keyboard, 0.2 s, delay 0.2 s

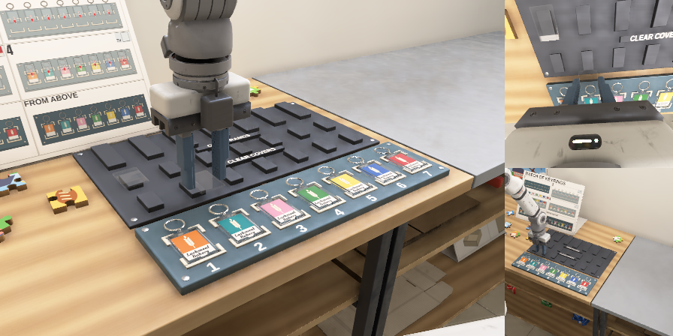R -56 281 506, 0 100 0, 82 0 58, 34. Camera 317, 1 47 88, 100 -2 0

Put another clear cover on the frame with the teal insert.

> d14 f4 s20 x1
